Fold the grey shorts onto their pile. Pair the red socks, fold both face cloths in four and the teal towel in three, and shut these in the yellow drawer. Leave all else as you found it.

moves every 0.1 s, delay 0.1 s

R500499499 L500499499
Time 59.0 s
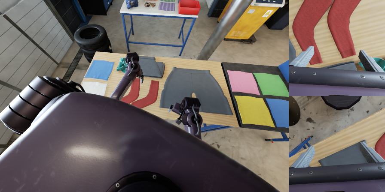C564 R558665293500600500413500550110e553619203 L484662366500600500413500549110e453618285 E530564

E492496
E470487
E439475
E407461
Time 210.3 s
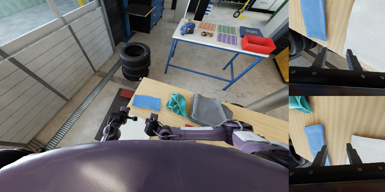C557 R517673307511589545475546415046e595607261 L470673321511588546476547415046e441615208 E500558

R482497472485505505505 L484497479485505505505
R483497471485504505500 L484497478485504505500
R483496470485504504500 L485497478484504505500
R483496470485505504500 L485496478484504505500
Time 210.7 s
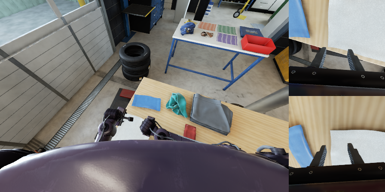C557 R509672295506597522467523408051e585616242 L463672311507597523467524409051e442616210 E500558

R483496473487504504500 L486496480485504504500
R489497483492502503500 L491497487491502503500
R497499494497501501503e495502499 L497499495497501501503
Re500501507
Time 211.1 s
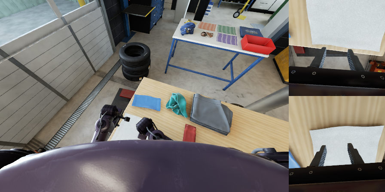C557 R503670286502600506462506408051e578619235 L458671304502600506462507408051e442617212 E500558

R498499496498501501500 L499499497498500501500
R494498489495501502500 L495498492495501502500
R494498489496501501500 L495498491495501502500
R497499494498501500500
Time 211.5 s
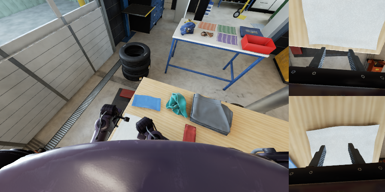C557 R501670283500600501460501408054e575619233 L456670302501600501461501408054e441617212 E500558

hold
hold
hold
hold
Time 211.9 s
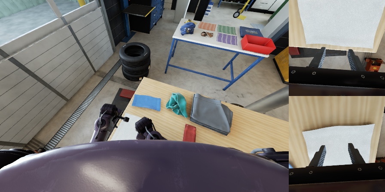C557 R501670282500600500460500408054e575620233 L456670302500600500461500408054e441617213 E500558

hold
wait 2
R501500500 L500500499
L500501499
hold
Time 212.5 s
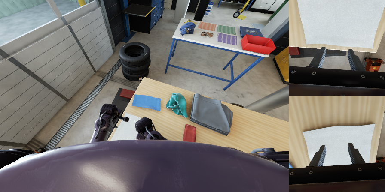C557 R501670283500600500460500408054e575620233 L456670302500600500461500408054e441617213 E500558

hold
R501506498 L501506498
R501514498500499500500 L501513497
R501521497500498500500 L501520496
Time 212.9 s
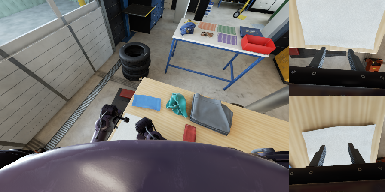C557 R502673282501600500460500408054e574620231 L457673302500600500461500408054e441617212 E500558

R502526496 L500526494500499500500
R502529496501499501500 L500529494500498500500
R502529496501498501500 L501528494
R501523497 L501522495500499500500
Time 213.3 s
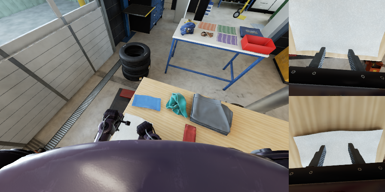C557 R502686281500600500463500407054e572619226 L457686299500600500462500407054e441617212 E500558

R501516498500499500500 L501515496
R501508499 L501508498
hold
hold
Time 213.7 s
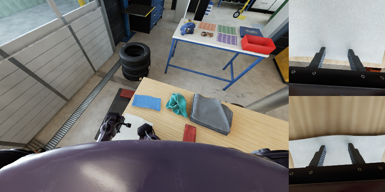C557 R502690281500600500464500407054e571619225 L457690299500600500463500407054e441617212 E500558

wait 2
R500500499
R500501499 L500500499
R500502499 L500501499
R501503499 L500502499
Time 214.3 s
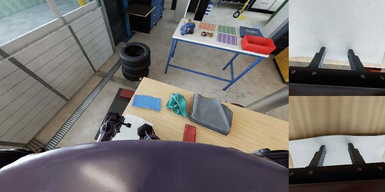C557 R502691281500600500464500407054e570619225 L457691299500600500463500407054e441617212 E500558

R501504499
R500504499
R500504499500500500495 L500501500500500500494
hold
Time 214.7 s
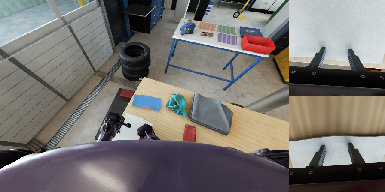C557 R502692281500600500464500407054e570620225 L457691299500600500463500407054e441617212 E500558

R500503499500500500495 L500501500
R500502499 L500502500
R501502499500500500497
hold
L500502499
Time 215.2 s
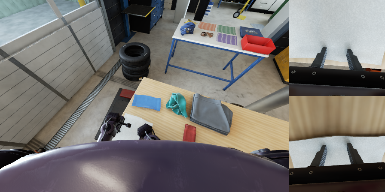C557 R502692281500600500464500407049e570620225 L457691299500600500463500407048e441617212 E500558

R501503499500500500496
R501503499500500500510
R501502499500500500503
R501502499500500500497 L500503499500500500494
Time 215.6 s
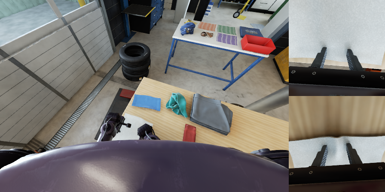C557 R502692281499600500464500407046e570620224 L457692299500600500463500407048e441617212 E500558

R501503499
L500502499
hold
hold
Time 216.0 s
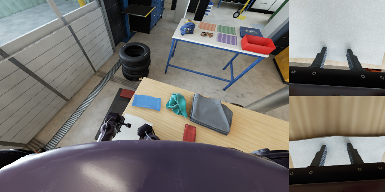C557 R502692281499600500464500407043e570620224 L457692299500600500463500407042e441617212 E500558

hold
R501502500500500499494 L500502499500500500494
hold
R501502499500500500494 L500503499500500500494
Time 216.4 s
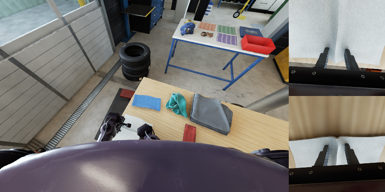C557 R502692281500600500464500407037e570620225 L457691299500600500463500407036e441617212 E500558

R501503499
R501503499500500500494 L500502498500500500494
hold
R501502499500500500494 L500503499499500500494
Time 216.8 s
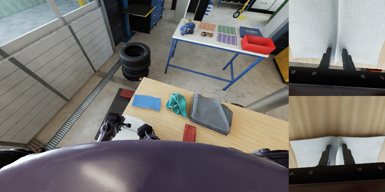C557 R502692281500600500464500407020e570620225 L457692299500600500463500407020e441617212 E500558

hold
R501503499500500500493 L500503498500500500494
hold
R501503500500500499493 L500502498500500500493
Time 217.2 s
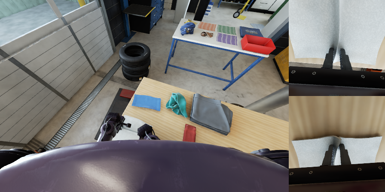C557 R502692281499600500464500407008e570620224 L457692299500600501463501407008e442617212 E500558

R501503500500500499493 L500502498499500500493
L500503498
R502503499
hold
R502503499500500500490
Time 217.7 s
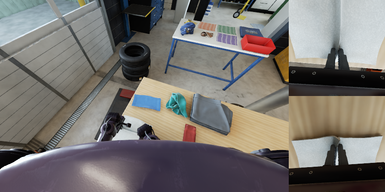C557 R502692281500600500464500407006e570620225 L457692299500600500463500407007e442617212 E500558

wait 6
R501504499
hold
R502503499
hold
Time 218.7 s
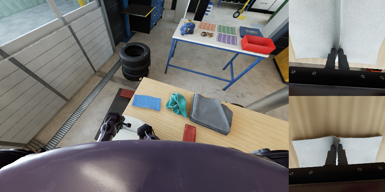C557 R502692281500600501464500407004e570620225 L457692299500600500463500407007e442617213 E500558

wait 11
R501504499
hold
hold
R502503499
hold
hold
hold
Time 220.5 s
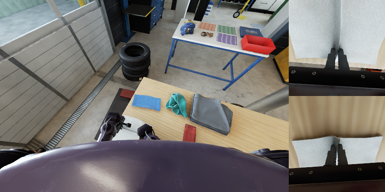C557 R502692281500600500464500407004e570620225 L457692299500600500463500407007e442617212 E500558

hold
R501504499
hold
hold
hold
hold
R502503499
hold
hold
R501504499
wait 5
R502503499
hold
hold
R501504499
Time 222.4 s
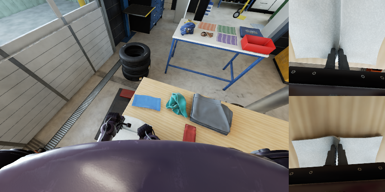C557 R502692281500600500464500407004e570620225 L457692299500600500463500407007e442617212 E500558

hold
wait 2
R502498499 L499496497500500500500
R502491499501500499500 L499489496501500500500
R501482499502501499500 L500482497502500499500
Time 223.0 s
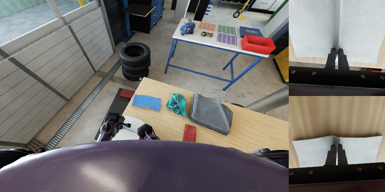C557 R502690281500600501464501407004e572619225 L457689298500600501463501407006e442616211 E500558

R500475499502501499500 L500476498503499499500
R501474499502500499500 L500474498503499499500
R501476499503500499500 L500476499502500499500
R501480499503500499500 L500479500502500499500
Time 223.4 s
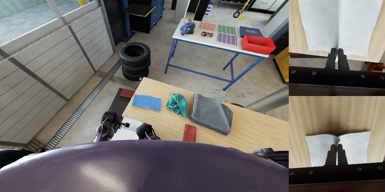C557 R502679281502600505463505407004e578619232 L457679298502600505463505407006e442615207 E500558

R501483500502500498500 L500483500503500500500
R500486501503500498500 L500486500504499500500
R501489502504499499500 L500489501504498499500
R502490504504498499500 L501490503505498498500
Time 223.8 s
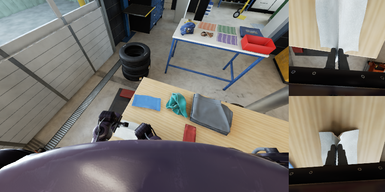C557 R503673281504599510464511407004e582618239 L457672298503599510465510407006e442613204 E500558

R503491506505497498500 L503491506505498498500
R504492509506497498500 L503492508505497499500
R505492513506497498500 L504492510506497499500
R505492516505497498500 L504492512506497499500
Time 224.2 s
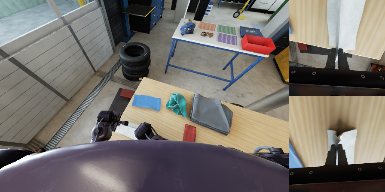C557 R504669286506598518469519407004e585616247 L458668302505598518469519407006e442613203 E500558

R506493517505497499500 L505493513505497498500
R507494519506497499500 L506493515506498498500
R508494523507498498500 L506493517506497499500
R509494525506498498500 L507494519506497499500
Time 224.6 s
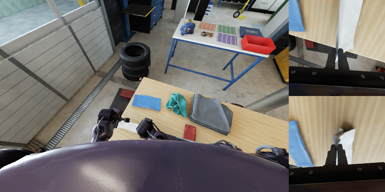C557 R507666296507596528473528408004e588614252 L460665311506596528474528408006e442614206 E500558

R509495526506497498500 L507495520505497498500
R510496527506497498500 L508496521505497498500
R511496529506497498500 L509496523506498498500
R511496531506497499500 L508496524506498499500
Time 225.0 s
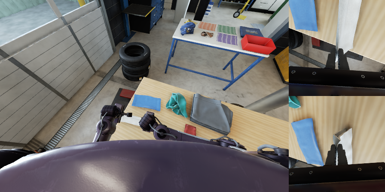C557 R512664307509594534478535409004e589613254 L464664319508594534478535409006e443617211 E500558

R511497531506497499500 L509496524506497499500
R509498525504498498500 L507498520504498499500
R506498518503499499500 L505499514503498499500
R503499509503499500500 L502499507502499499500
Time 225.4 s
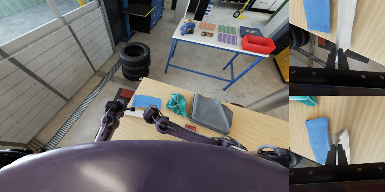C557 R515663319509591540481541411004e589613253 L467663329508591541482541411006e442619218 E500558

hold
hold
R500499499 L500499499
hold
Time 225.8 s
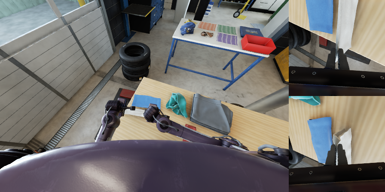C557 R516663320508591542481542411004e590612254 L467663329508591541482542411006e443619218 E500558

R500500499500500499500
hold
hold
hold
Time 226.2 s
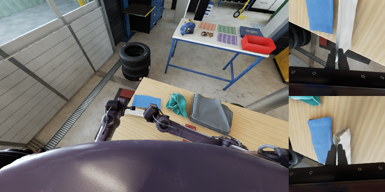C557 R516663319509591541482542411004e590612254 L467663329508591541482542411006e443619218 E500558

hold
hold
hold
hold
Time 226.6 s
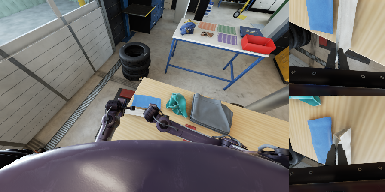C557 R516663319509591541482542411004e590612255 L467663329508591541482542411006e443619218 E500558

hold
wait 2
L500500498
R499501496502500500500 L499501496502500500500
R497503493504500499500 L499503493504500499500e497496488
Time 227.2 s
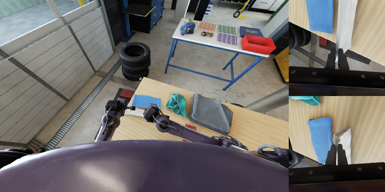C557 R515663319509591541482542411004e591612255 L467663329508591541482542411006e443619217 E500558

R496505489506499499500 L498506489506500499500e499493480
R496507486507500499500 L497508486508500499500e502490474
R496508484507500498500 L497509485508500498500e502489473
R497509484508500498500 L497509485508500498500e501488474
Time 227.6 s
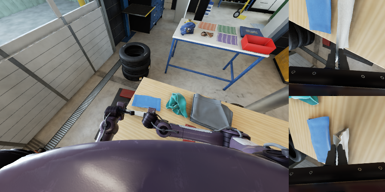C557 R514667314511585551483552416004e594604270 L466667323510585551483552416006e443615207 E500558

R496509483508500498500 L497509485509500498500
R497509483508500498500 L497508485509500498500
R497509483507500498500 L497508484508500498500
R498509484508500498500 L497509484508500499500
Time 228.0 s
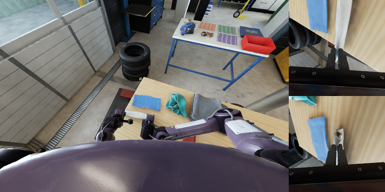C557 R512671308513579560484561423004e586596287 L465670318512579560484562423006e442609196 E500558

R498510484508500498500 L497510485509500499500
R498510486507500498500 L497510486508500498500
R498511486506500498500 L497510486507500498500
R498511486506500498500 L498511486506500499500
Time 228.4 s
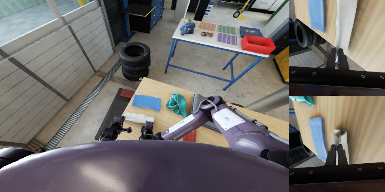C557 R512675302514571569486570430004e572593295 L464675312514571569486571431006e441604189 E500558

R498512487506500499500 L498512487506500499500
R498513487506500499500 L498513487505500499500
R498513487505500499500 L498513487505500499500
R498513487505500499500 L498514487506500499500
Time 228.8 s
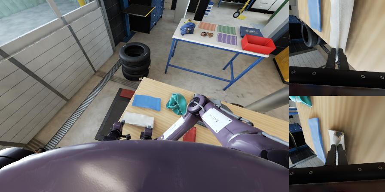C557 R510682296516564575487577437004e561596294 L462681305515563576487577438006e440601187 E500558

R499514488505500499500 L498514488505500499500
R499513489505500499500 L498513489504500499500
R499511491504500499500 L499511492504500499500
R499508493 L500508494
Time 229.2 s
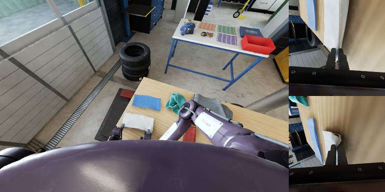C557 R510687292516558579488581443004e555600290 L462687301516558579488581443006e439601187 E500558

R500504496501500500500 L500504497501500500500
hold
hold
hold
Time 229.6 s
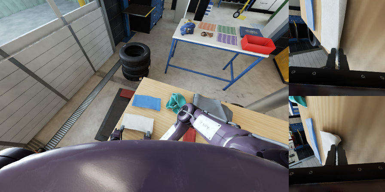C557 R509689291516558580488582444004e554601289 L461689301517557580489582444006e439601187 E500558

R501497501500500500510 L501497500500500500507
R502495503500500500522 L502495502500500500520
R502494504e506497504 L502495503
R501495503501500500500e506498503 L502495503
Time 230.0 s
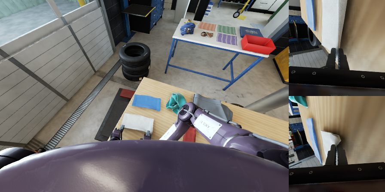C557 R510687292517558580488581443004e556600291 L462687301517557580489582444006e439601187 E500558

R501496501 L501496501
hold
hold
hold
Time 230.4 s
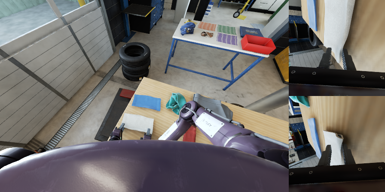C557 R510686292516557580488582444026e557599291 L462686302517557580489582444026e439601186 E500558

hold
R499500493 L499499493500500501500
R497499485500500500505 L498498485500500501505
R496496478e497507492 L496496478e494487488
R495494474500500500508e499509490 L495494475499500500509e493484486
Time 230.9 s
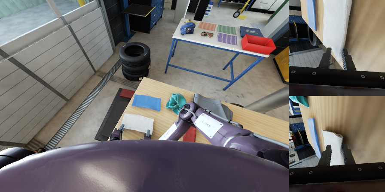C557 R509686287517557580489582444026e555601289 L461685296516557580488582444026e438597183 E500558

R495492475497500500500e504507492 L496492476496500501500e495482486
R495489478493500501512e511504496 L496489479493500502504
R497484482490500502500 L497484482491500502500
R498479484489500503500 L498479484489500502500
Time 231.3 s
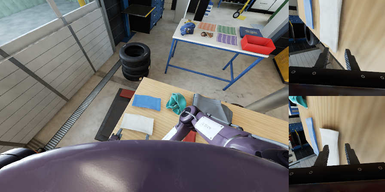C557 R507680277516565574487576436038e560603287 L459680287515565574486576436038e436589177 E500558

R499479489491500502500 L498479488491500502500
R500484493494500501500 L499483492494500502500
R500491496497500501500 L500491496496500501500
R500497499499500500503 L500497499499500500503
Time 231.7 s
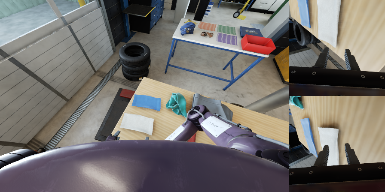C557 R506674274514573567486569429038e566602288 L458673284513573567485568429038e435583173 E500558

hold
hold
hold
R500500499500500500503
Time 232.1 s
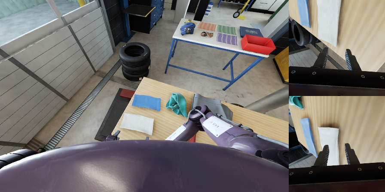C557 R506673274514573567486568428039e566602287 L458673283513573567485568428041e435583173 E500558

hold
hold
B499499500
R501499499 B496495498
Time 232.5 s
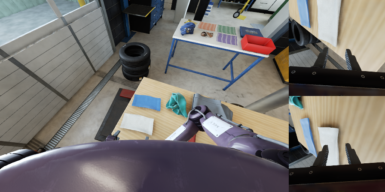C557 R506674274514573567486568428041e566603287 L458673283513573567485568428041e436583173 E500558

B489486494
B480475489
R504499497501500501500 B473466485
R505499496 B468460483
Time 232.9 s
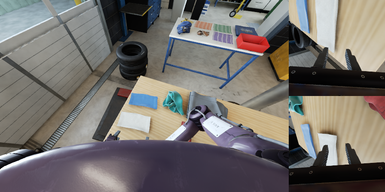C558 R507673273514573567486568428041e568602286 L459674282514573567485568428041e437582172 E500558

B464455481
B461452479
B461452479
B463455480
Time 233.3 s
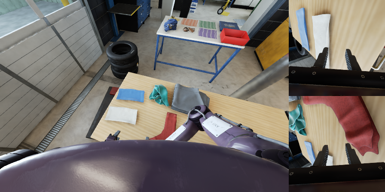C557 R506673274514573567486569429041e566602288 L458673283513573567485568428041e435583173 E500558

B467460482
B473466485
B479473489
B486482493
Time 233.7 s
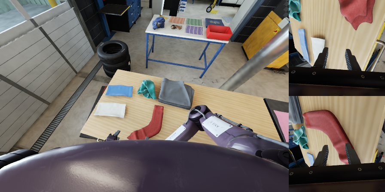C557 R505673274514573567486569429041e565603289 L457673284513573567485568429041e434583174 E500558

hold
hold
hold
hold
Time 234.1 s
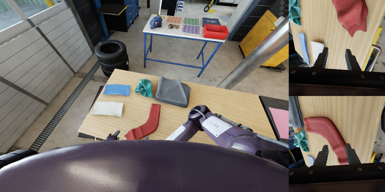C557 R506673274514573567486569429041e566602287 L458674283513573567485568428041e436583173 E500558

R502500499
hold
hold
hold
